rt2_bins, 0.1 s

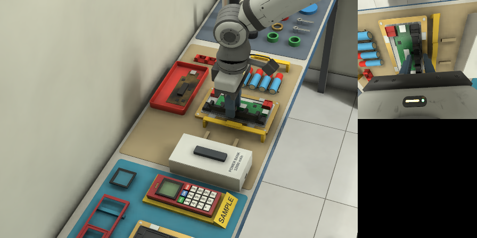R 618 65 37, -1 0 -100, 8 100 0, 29. Camera 387 948 896, 28 -66 -70, -95 -32 -7

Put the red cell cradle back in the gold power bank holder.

0 128 128 131 128 128 128 188
